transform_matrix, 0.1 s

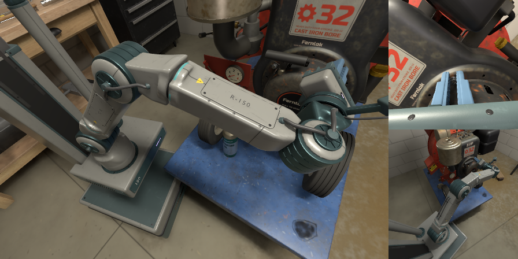R 729 179 514, 28 96 0, 64 -19 -75, 10. Base. Camera 580 -220 775, -31 54 -78, 94 32 -15
matrix: 0.719 0.637 0.276 0.729 -0.204 -0.187 0.961 0.179 0.664 -0.748 -0.005 0.514; gripper: 0.010
base: 0.000 0.000 0.000

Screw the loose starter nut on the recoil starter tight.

matrix: 0.725 0.633 0.272 0.727 -0.201 -0.184 0.962 0.179 0.659 -0.752 -0.006 0.514; gripper: 0.007
